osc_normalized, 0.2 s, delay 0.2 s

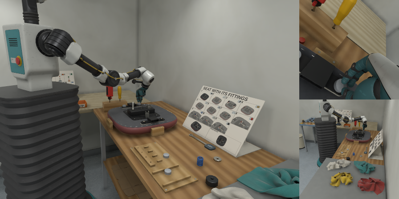R 633 -186 86, 0 0 -100, 49 87 0, 6, tips 16 39 123, 24 58 125, 7 60 125, -10 39 61, -21 39 56. Base. Camera -503 -1015 473, 81 53 -26, 55 -83 2

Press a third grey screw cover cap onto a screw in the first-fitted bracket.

[-0.162, -0.258, 0.049, -0.003, 0.012, 0.030, 0.22, 0.000, 0.000, 0.000, 0.000, 0.000, 0.000, 0.000, 0.000, 0.000, 0.000, 0.000, 0.000, -0.001, -0.001, 0.007, 0.000, 0.000, 0.000]
